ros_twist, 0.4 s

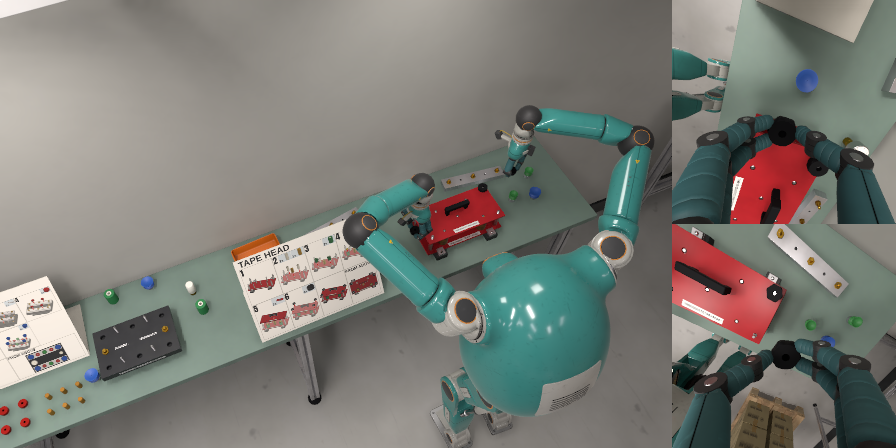R 444 -202 1099, 0 1 -100, 53 -85 0, 22, tips 0 -20 145, 12 19 146, -12 19 146. L 418 144 1000, 1 1 -100, 95 30 2, 22, tips 0 20 145, 12 -19 146, -12 -19 146. Base. Camera -489 721 2639, 52 -18 -83, -38 -93 -4

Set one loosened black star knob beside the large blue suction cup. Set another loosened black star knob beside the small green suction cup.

right_twist: {linear: {x: 0.030, y: -0.025, z: -0.177}, angular: {x: 0.01, y: 0.00, z: -1.98}}
right_gripper: {position: 0.008}
right_thumb: {thumb_x: 0.000, thumb_y: 0.000, thumb_z: 0.000}
right_index: {index_x: 0.000, index_y: 0.000, index_z: 0.000}
right_middle: {middle_x: 0.000, middle_y: 0.000, middle_z: 0.000}
left_twist: {linear: {x: 0.008, y: 0.012, z: -0.123}, angular: {x: 0.00, y: 0.01, z: -0.62}}
left_gripper: {position: 0.007}
left_thumb: {thumb_x: 0.000, thumb_y: 0.000, thumb_z: 0.000}
left_index: {index_x: 0.000, index_y: 0.000, index_z: 0.000}
left_middle: {middle_x: 0.000, middle_y: 0.000, middle_z: 0.000}
cmd_vel: {linear: {x: 0.000, y: 0.000}, angular: {z: 0.000}}
